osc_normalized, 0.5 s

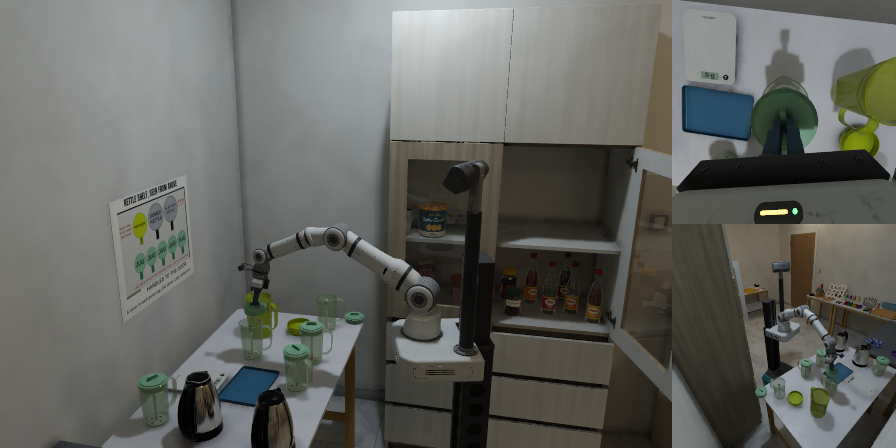R 744 -303 267, 20 -2 -98, -7 -100 0, 7. Base. Camera 434 1971 1255, -2 -96 -27, -100 2 -1

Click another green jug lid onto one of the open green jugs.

[0.067, -0.017, -0.127, 0.003, 0.111, 0.025, 1.00, 0.000, 0.000, 0.000]
